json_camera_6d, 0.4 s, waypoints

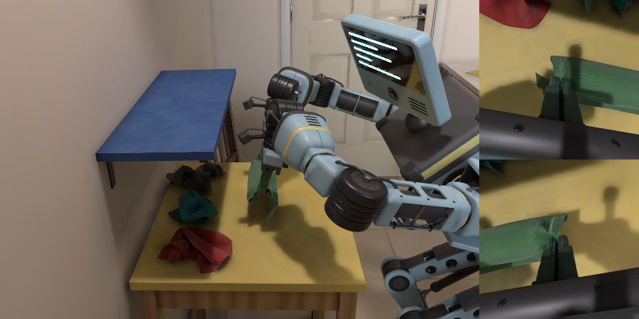R 71 -16 1388, -24 87 43, 6 -43 90, 2. L 59 73 1208, -24 87 43, 6 -43 90, 3. Base. Camera 715, -5 -90 -44
{"right": {"position": [0.071, -0.016, 1.388], "rotation": [-0.969, -0.241, -0.050, 0.061, -0.430, 0.901], "gripper": 0.002}, "left": {"position": [0.059, 0.073, 1.208], "rotation": [-0.968, -0.245, -0.054, 0.058, -0.428, 0.902], "gripper": 0.003}, "base": [0.000, 0.000, 0.000]}

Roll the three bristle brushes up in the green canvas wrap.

{"right": {"position": [0.079, -0.010, 1.391], "rotation": [-0.923, -0.367, -0.114, 0.060, -0.430, 0.901], "gripper": 0.003}, "left": {"position": [0.066, 0.080, 1.210], "rotation": [-0.922, -0.367, -0.120, 0.056, -0.434, 0.899], "gripper": 0.003}, "base": [0.000, 0.000, 0.000]}
